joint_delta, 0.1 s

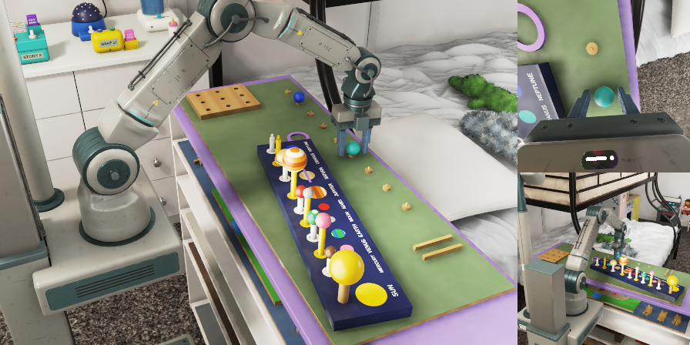R joints -4 42 -8 81 7 58 96, 654 -14 29, 0 1 -100, 98 -20 -1, 51. Torso joints 542. Base. Camera -49 -999 754, 34 76 -56, 91 -42 -1

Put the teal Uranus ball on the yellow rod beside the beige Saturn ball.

R500500500500500500500460 B500500500
